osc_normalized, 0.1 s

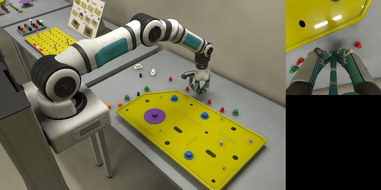R 761 25 15, 0 0 -100, 94 34 0, 15, tips 0 -15 145, 15 -5 145, 9 13 145, -9 13 146, -14 -5 145. Base. Camera -93 -666 885, 44 63 -64, 79 -61 -6

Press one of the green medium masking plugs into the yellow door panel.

[-0.048, -0.090, 0.086, -0.001, 0.002, -0.037, 1.00, 0.000, 0.000, 0.000, 0.000, 0.000, 0.000, 0.000, 0.000, 0.000, 0.000, 0.000, 0.000, 0.000, 0.000, 0.000, 0.000, 0.000, 0.000]
